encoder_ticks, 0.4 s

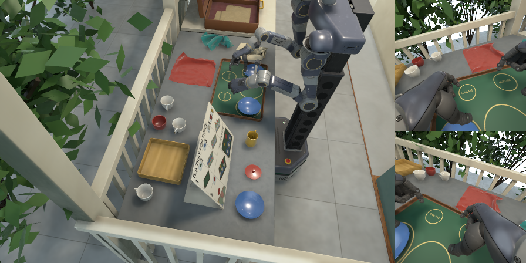R joints -9 -8 -11 123 5 -72 29, 387 -37 121, 0 42 -91, 100 -1 0, 49, tips 16 3 125, 15 91 125, 6 44 75, -10 40 66, -22 39 60. L joints -1 -10 3 124 22 -76 9, 388 116 119, -1 -43 -91, -100 0 0, 49, tips 15 -3 125, 15 -90 126, 6 -44 75, -10 -40 66, -22 -39 60. Torso joints 632. Base. Camera 495 1246 1270, 6 -57 -82, -99 -11 0
1949,1961,1920,3444,2110,1227,2373,49,16,3,125,15,91,125,6,44,75,-10,40,66,-22,39,60,2040,1933,2081,3462,2302,1182,2147,49,15,-3,125,15,-90,126,6,-44,75,-10,-40,66,-22,-39,60,632,0,0,2048

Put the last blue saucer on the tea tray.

1953,1964,1924,3440,2116,1227,2368,49,16,3,125,15,91,125,6,44,75,-10,40,66,-22,39,60,2037,1938,2077,3458,2297,1182,2152,49,15,-2,125,15,-90,126,6,-44,75,-10,-40,66,-21,-39,59,632,-56,84,2090
